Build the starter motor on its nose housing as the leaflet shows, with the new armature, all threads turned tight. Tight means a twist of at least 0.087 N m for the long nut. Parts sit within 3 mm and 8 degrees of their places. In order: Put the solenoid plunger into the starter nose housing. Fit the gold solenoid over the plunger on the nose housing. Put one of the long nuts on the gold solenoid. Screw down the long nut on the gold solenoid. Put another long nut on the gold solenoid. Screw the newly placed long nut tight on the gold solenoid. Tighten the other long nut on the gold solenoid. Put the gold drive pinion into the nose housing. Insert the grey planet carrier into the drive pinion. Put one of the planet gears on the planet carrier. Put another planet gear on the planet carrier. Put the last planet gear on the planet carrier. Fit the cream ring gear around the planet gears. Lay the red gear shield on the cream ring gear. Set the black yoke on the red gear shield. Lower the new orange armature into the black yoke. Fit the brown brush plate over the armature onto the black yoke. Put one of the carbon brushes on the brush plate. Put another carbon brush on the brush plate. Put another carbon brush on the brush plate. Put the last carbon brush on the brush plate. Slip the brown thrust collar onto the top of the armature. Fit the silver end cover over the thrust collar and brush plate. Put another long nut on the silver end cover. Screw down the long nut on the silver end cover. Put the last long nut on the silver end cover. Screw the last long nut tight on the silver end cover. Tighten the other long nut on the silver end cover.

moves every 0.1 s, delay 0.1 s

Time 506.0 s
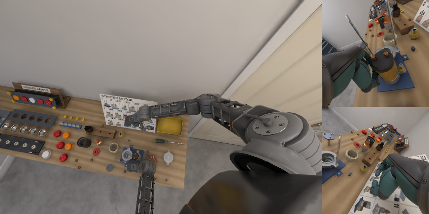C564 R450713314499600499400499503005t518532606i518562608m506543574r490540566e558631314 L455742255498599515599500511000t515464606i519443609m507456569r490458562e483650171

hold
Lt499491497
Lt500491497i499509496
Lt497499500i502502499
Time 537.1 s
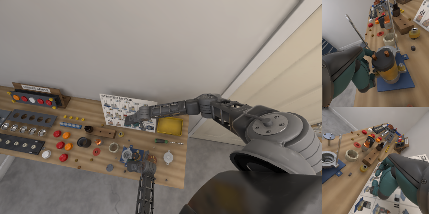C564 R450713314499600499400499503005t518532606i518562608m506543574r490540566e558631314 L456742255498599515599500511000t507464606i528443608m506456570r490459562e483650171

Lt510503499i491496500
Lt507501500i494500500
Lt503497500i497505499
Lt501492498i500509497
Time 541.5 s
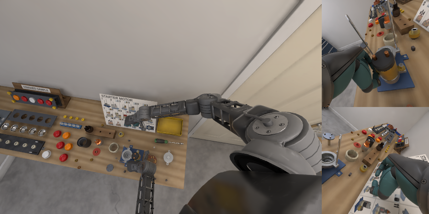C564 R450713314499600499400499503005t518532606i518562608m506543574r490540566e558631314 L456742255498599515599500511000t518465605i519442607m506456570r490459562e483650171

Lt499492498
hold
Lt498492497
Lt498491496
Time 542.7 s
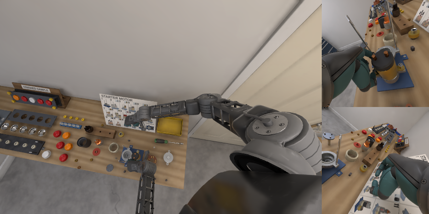C564 R450714314499600499400499503005t518532606i518562608m506543574r490540566e558631314 L456742255499599515599500511000t509461606i526445608m506456570r490459562e483650171

Lt502504500i499495500
Lt507504499i494495500
Lt510503499i491496500
Lt508501500i493499500
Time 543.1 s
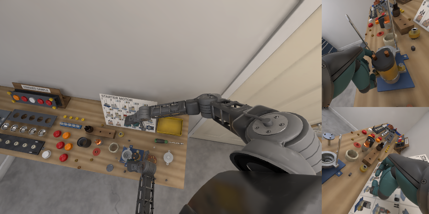C564 R450713314499600499400499503005t518532606i518562608m506543574r490540566e558631314 L456742255498599515599500511003t512466606i523439608m506456570r490459562e483650171

Lt505498499i497503499
Lt502493498i500508498
Lt500491497i501510497
Lt498492498i501509497
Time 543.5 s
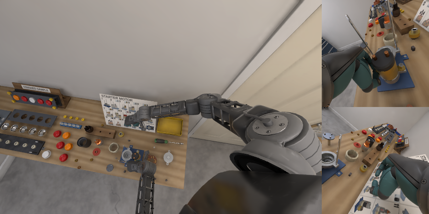C564 R450713314499600499400499503005t518532606i518562608m506543574r490540566e558631314 L456742255498599515599500511000t519464605i519442607m506456570r490459562e483650171

hold
Li502508496
Lt499492496
Lt499491496i503509496
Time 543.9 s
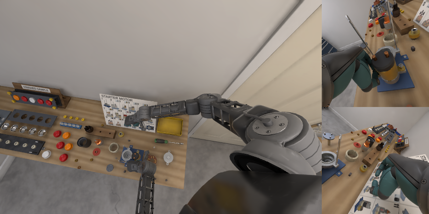C564 R450714314499600499400499503005t518532606i518562608m506543574r490540566e558631314 L456742255498599515599500511000t517463606i519443608m506456570r490459562e483650171

Lt498491496
Lt498490497
Li500509496
Li499510495
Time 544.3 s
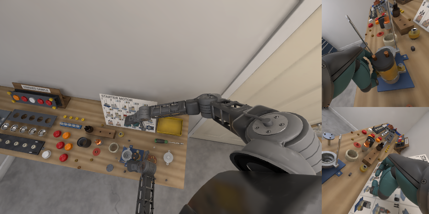C564 R450714314499600499400499503005t518532606i518562608m506543574r490540566e558631314 L456742255498599515599500511000t512462606i523444609m506456570r490459562e483650171

Lt497499500i502502499
Lt496502500i503498499
Lt496503500
Lt500503500i501496500
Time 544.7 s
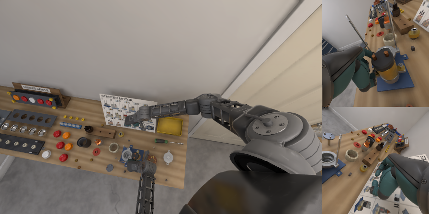C564 R450714314499600499400499503005t518532606i518562608m506543574r490540566e558631314 L456742255498599515599500511000t508462606i527444608m506456570r490459562e483650171

Lt505503500i496495500
Lt509503500i492495500
Lt509503500i491497500
Lt506500499i495502499
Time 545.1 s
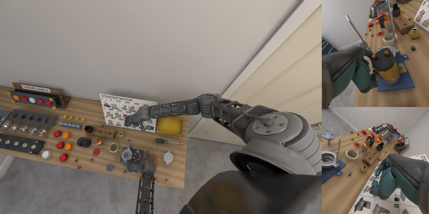C564 R450713314499600499400499503005t518532606i518562608m506543574r490540566e558631314 L456742255498599515599500511003t514466606i521438608m506456570r490459562e483650171

Lt503495498i499507498
Lt501491497i501510497
Lt499491497i502509497
hold
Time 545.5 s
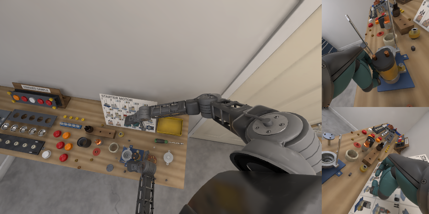C564 R450713314499600499400499503005t518532606i518562608m506543574r490540566e558631314 L456742255498599515599500511000t518464605i518442607m506456570r490459562e483650171

Li502508497
Lt498492496
Li501509496
Lt498491497i501509496
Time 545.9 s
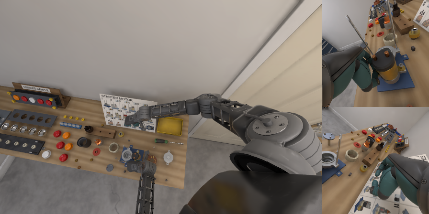C564 R450714314499600499400499503005t518532606i518562608m506543574r490540566e558631314 L456742255498599515599500511000t516463606i520443608m506456570r490459562e483650171

Li502509496
Lt499490497i501510496
Lt500490496
Lt497498500i501502499
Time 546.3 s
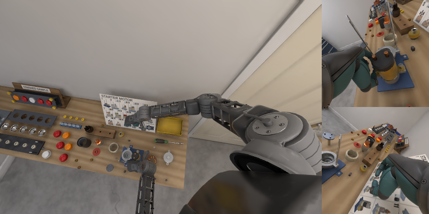C564 R450714314499600499400499503005t518532606i518562608m506543574r490540566e558631314 L456741255498599515599500511000t512462606i524444609m506456570r490459562e483650171

Lt496500500i503500499
Lt496502500i504498499
Lt498503499i502497499
Lt503504499i498495499
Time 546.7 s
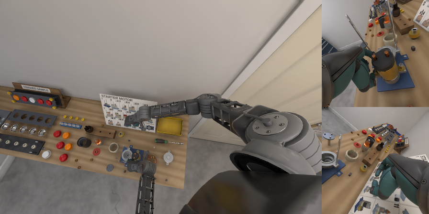C564 R450713314499600499400499503005t518532606i518562608m506543574r490540566e558631314 L456742255498599515599500511000t507462606i528444608m506456570r490459562e483650171

Lt508504500i493495500
Lt510503500i491496500
Lt508501500i494500500
Lt504497499i498505499
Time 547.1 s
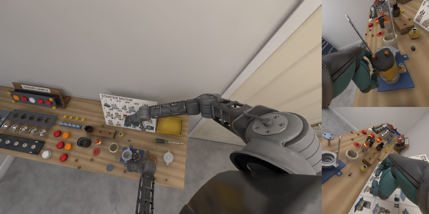C564 R450713314499600499400499503005t518532606i518562608m506543574r490540566e558631314 L456742255498599515599500511004t516467606i520438608m506456570r490459562e483650171

Lt501492498i500509498
Lt500490497i501510497
Lt499492497
Lt499492497
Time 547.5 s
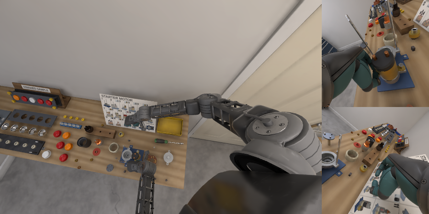C564 R450713314499600499400499503005t518532606i518562608m506543574r490540566e558631314 L456742255498599515599500511000t518464606i518443608m506456570r490459562e483650171

Li502508496
Lt498492496
Lt498491496i503509496
hold
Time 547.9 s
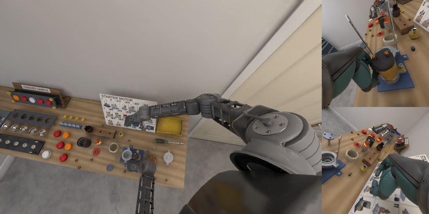C564 R450714314499600499400499503005t518532606i518562608m506543574r490540566e558631314 L456742255498599515599500511000t516463606i520442608m506456570r490459562e483650171

Lt499491497i501510496
Lt500490497
hold
Lt501494497i500506496
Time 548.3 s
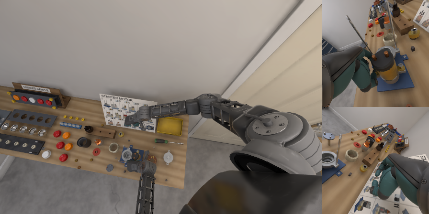C564 R450714314499600499400499503005t518532606i518562608m506543574r490540566e558631314 L456741255498599515599500511000t512462606i524444609m506456570r490459562e483650171

Lt498498499i503502498
Lt495502499i504498499
Lt496503500
Lt501504500i499496500
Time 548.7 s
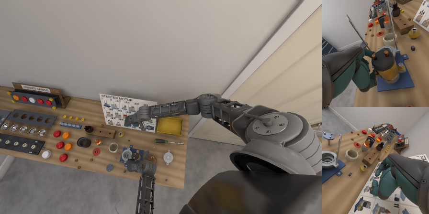C564 R450713314499600499400499503005t518532606i518562608m506543574r490540566e558631314 L456742255498599515599500511000t508462606i528444608m506456570r490459562e483650171

Lt506503500i494495500
Lt509503500i492496500
Lt499500500i501500500
Lt500501500i500500501m500500502r500500501
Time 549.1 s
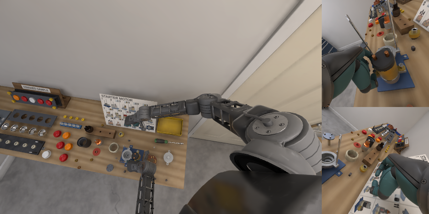C564 R450713314499600499400499503005t518532606i518562608m506543574r490540566e558631314 L456742255498599515599500511003t515466606i521439608m506456570r490459562e483650171

Lt504503501i496499500m500500504r500501504
hold
Lt503496500i497506499
Li499505500
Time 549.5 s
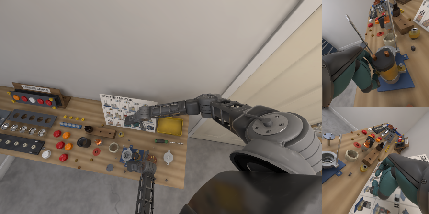C564 R450713314499600499400499503005t518532606i518562608m506543574r490540566e558631314 L456742255498599515599500511006t517468607i519438608m506456574r490460566e483650171

Li500505500
Lt500502500i500501499
Lt501499499i501503498m500500499r500500499
Lt501496497i501505496m500500497r500500497
Lt501495497i501506497
Lt500495497i501506497m500500497r500500497
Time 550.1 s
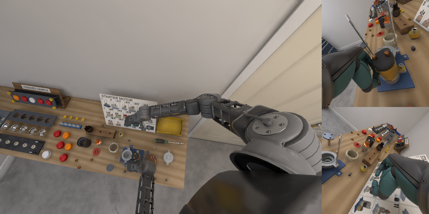C564 R450714314499600499400499503005t518532606i518562608m506543574r490540566e558631314 L456742255498599515599500511000t518465606i519443607m506456572r490460564e483650171

Lt500495498m500500497r500500497
Lm500500497
Lm500500497r500500497
Lm500500497
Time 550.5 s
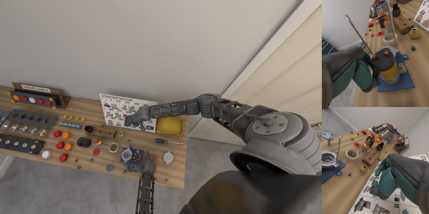C564 R450713314499600499400499503005t518532606i518562608m506543574r490540566e558631314 L456742255498599515599500511000t517464606i519443607m506456569r490460560e483650171

Li501506497m500500497r500499497
hold
Lm500500497
Lm500499498r500499499
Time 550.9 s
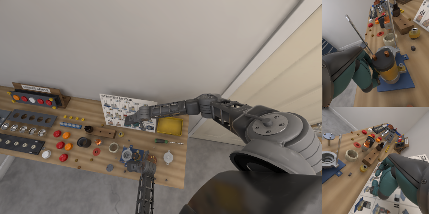C564 R450713314499600499400499503005t518532606i518562608m506543574r490540566e558631314 L456742255498599515599500511000t517464606i518443608m506456565r490459557e483650171

hold
hold
Lm500499499r500499499
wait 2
Li501504498m500500501r500501501
Lt500501500i500497500m500501502r500501502
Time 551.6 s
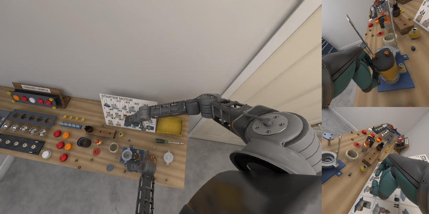C564 R450713314499600499400499503005t518532606i518562608m506543574r490540566e558631314 L456742255498599515599500511000t517464606i519443608m506455563r490458556e483650171

Lt500503500i500495500m500501503r500501503
Lm500500503
Lt501502500m500500503r500500502
Lr500500502
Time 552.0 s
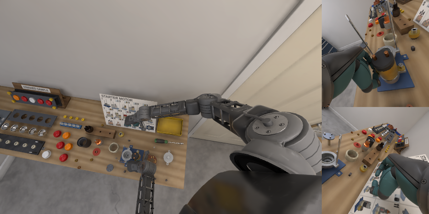C564 R450714314499600499400499503005t518532606i518562608m506543574r490540566e558631314 L456742255499599515599500511005t518467606i519438608m506455567r490459559e483650171

Lt501500500i499501500
Lt501498499i500503499m500500501
Lt500494498i501508498r500500501
Lt500491497i501510497m500500501
Lt499492498i502509497m500500501
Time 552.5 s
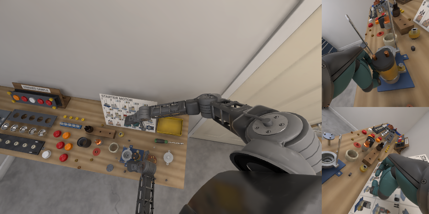C564 R450713314499600499400499503005t518532606i518562608m506543574r490540566e558631314 L456742255498599515599500511000t518464605i518443607m506456568r490459561e483650171

Lt499492498r500500501
Lt499492497m500500501
Lt498492496i501508496
Li501509496
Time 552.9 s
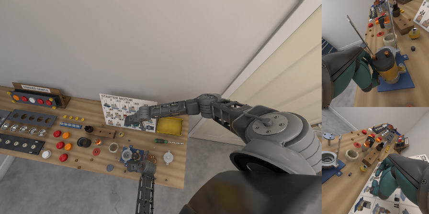C564 R450714314499600499400499503005t518532606i518562608m506543574r490540566e558631314 L456742255498599515599500511000t517463606i520443608m506456569r490459562e483650171

Lt498491496i502509496
hold
Lt499490497i501509496
Li499509496
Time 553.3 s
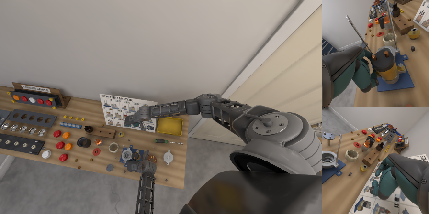C564 R450714314499600499400499503005t518532606i518562608m506543574r490540566e558631314 L456742255498599515599500511000t513462606i524444608m506456569r490459562e483650171

Lt496498500i501502499
Lt495501500i502499499
Lt495502499i503497499
Lt499503500i502497500
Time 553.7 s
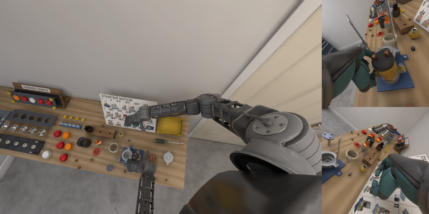C564 R450714314499600499400499503005t518532606i518562608m506543574r490540566e558631314 L456742255498599515599500511000t508462606i527444607m506456569r490459562e483650171

Lt504503500i497496500
Lt509504500i492496500
Lt510503500i491497500
Lt507500500i495500500m500500501
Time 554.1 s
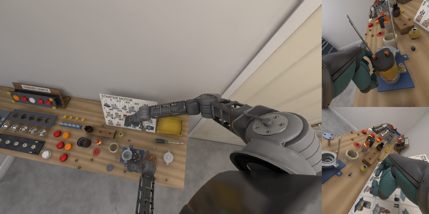C564 R450713314499600499400499503005t518532606i518562608m506543574r490540566e558631314 L456742255498599515599500511004t516467606i520439608m506456569r490459562e483650171

Lt503496499i499505499
Lt501492497i501509497
Lt500491497i501510497
Lt499492497
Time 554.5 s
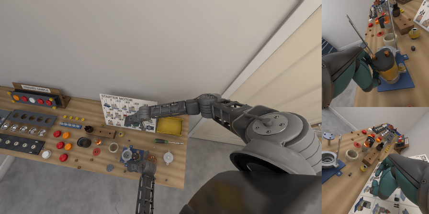C564 R450713314499600499400499503005t518532606i518562608m506543574r490540566e558631314 L456742255498599515599500511001t519464606i519442608m506456570r490459562e483650171

Lt498492497
Li502509495
Lt498491496
Lt498491496i503509495
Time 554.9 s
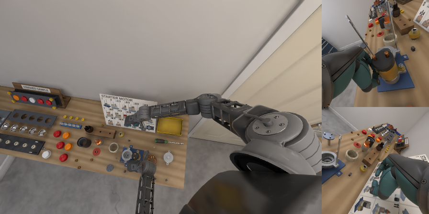C564 R450714314499600499400499503005t518532606i518562608m506543574r490540566e558631314 L456742255498599515599500511000t516464606i519442608m506456570r490459562e483650171

Lt498490496
Li501510495
Lt499490496
hold
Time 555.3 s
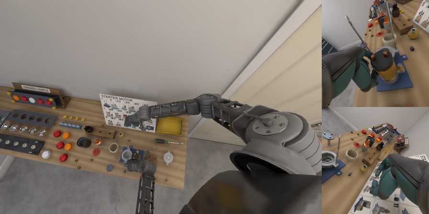C564 R450713315499600499400499503005t518532606i518562608m506543574r490540566e558631314 L456742255499599515599500511000t513462606i524445608m506456570r490459562e483650171

Lt495500500i503500500
Lt493502500i504497500
Lt495503500
Lt502503500i499496500
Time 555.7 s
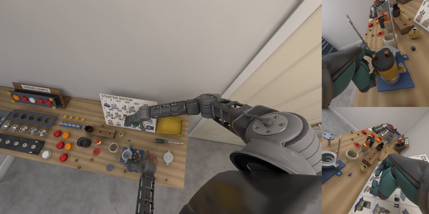C564 R450713314499600499400499503005t518532606i518562608m506543574r490540566e558631314 L456742255498599515599500511000t507463606i528443608m506456570r490459562e483650171

Lt507503500i493496500
Lt510503500i491496500
Lt508501499i493499499
Lt504498499i497503499
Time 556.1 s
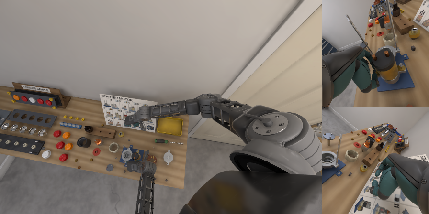C564 R450713314499600499400499503005t518532606i518562608m506543574r490540566e558631314 L456742255498599515599500511004t517466606i519439608m506456570r490459562e483650171

Lt501494498i500508498
Lt500491497i501510497
Lt499492497
hold
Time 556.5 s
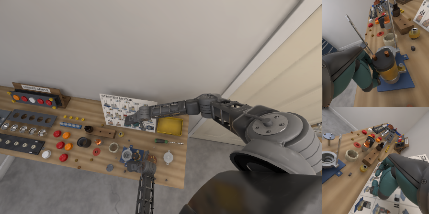C564 R450714314499600499400499503005t518532606i518562608m506543574r490540566e558631314 L456742255498599515599500511000t518464606i518443608m506456570r490459562e483650171

Lt499492497i502508496
Lt498492497
Li503509496
Lt498491496
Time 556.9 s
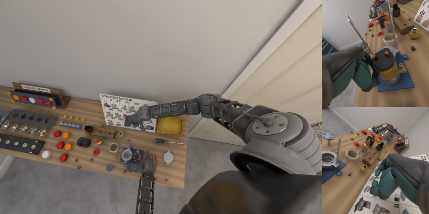C564 R450714314499600499400499503005t518532606i518562608m506543574r490540566e558631314 L456742255498599515599500511000t516463606i520443608m506456570r490459562e483650171

Lt498490496
Li500510496
hold
Lt500494498i499506497
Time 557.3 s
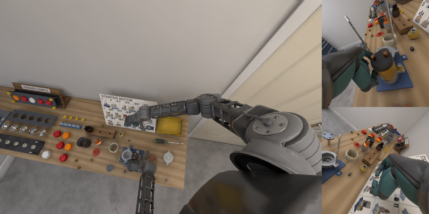C564 R450713314499600499400499503005t518532606i518562608m506543574r490540566e558631314 L456742255498599515599500511000t514462606i525446608m506456570r490459562e483650171

Lt496498499i500501498
Lt493501500i503497500
Lt493502500i503496500
Lt499503499i500496500
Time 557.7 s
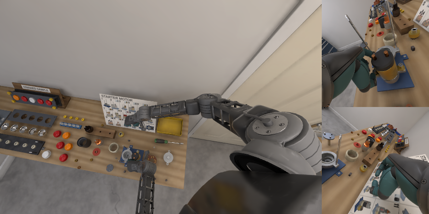C564 R450714314499600499400499503005t518532606i518562608m506543574r490540566e558631314 L456742255498599515599500511000t508463606i528444608m506456570r490459562e483650171

Lt505504500i496495500
Lt509503500i493496500
Lt501500500i499500500
Lt499500500i499500500m500500501
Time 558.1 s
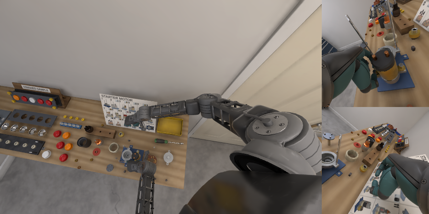C564 R450713314499600499400499503005t518532606i518562608m506543574r490540566e558631314 L456742255498599515599500511003t514466606i523439608m506456570r490459562e483650171

Lt503503500i495498500m500501504r500501504
Lt506503501
Lt504496501i497505500
Lt502495500i500505500
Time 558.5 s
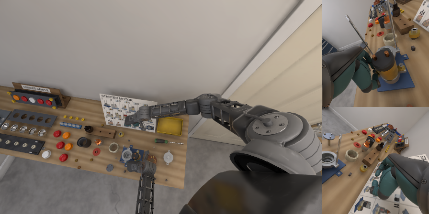C564 R450713314499600499400499503005t518532606i518562608m506543574r490540566e558631314 L456742255498599515599500511004t517467607i518439608m506457574r490460566e483650171

Li500505500
Lt500502499i500501499
Lt500500498i500503498
Lt500497497i501505497m500500497r500500497
Lt501495498i501506497
Lm500500497r500500497
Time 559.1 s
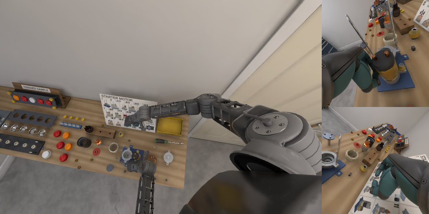C564 R450713314499600499400499503005t518532606i518562608m506543574r490540566e558631314 L455742255498599515599500511000t518465605i519443607m507457572r490460563e483650171

Lt501495498i501506497m500500497r500500497
Lm500500497
Lm500500497r500500497
Lm500500497r500499497
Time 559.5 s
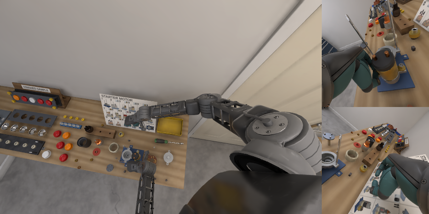C564 R450713314499600499400499503005t518532606i518562608m506543574r490540566e558631314 L456742255498599515599500511000t518464605i518443608m507457568r490460560e483650171

Lt500495498m500500497
Lm500500497r500499498
hold
Lm500499498r500499498
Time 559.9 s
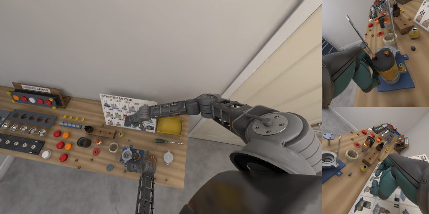C564 R450713314499600499400499503005t518532606i518562608m506543574r490540566e558631314 L456742255498599515599500511000t518464606i518443608m507456564r490458557e483650171

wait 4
Lt501494497i501505497m500500501r500500501
Lt500500499i500498499m500500502
Lt500503500i500495500m500500503r500501502
Lr500501502
Lt501502500m500500502r500501503
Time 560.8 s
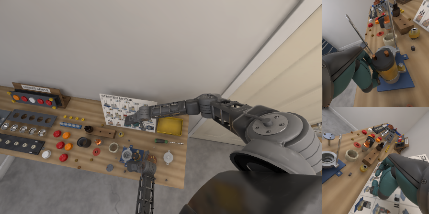C564 R450713314499600499400499503005t518532606i518562608m506543574r490540566e558631314 L456742255499599515599500511003t518466605i518439607m507456566r490458557e483650171

Lm500500502
hold
Lt501498500i500503500m500500502r500500501
Lt500495499i500507499
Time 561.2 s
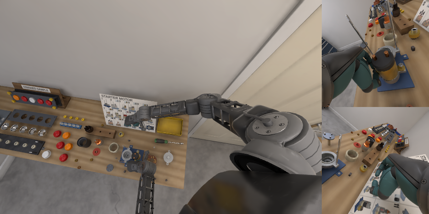C564 R450714314499600499400499503005t518532606i518562608m506543574r490540566e558631314 L456742255498599515599500511004t519466605i518439608m507456568r490459560e483650171

Lt500491498i501510497r500500501
Lt499492497i502509496
Lt499493497r500500501
Lt498493497m500500501
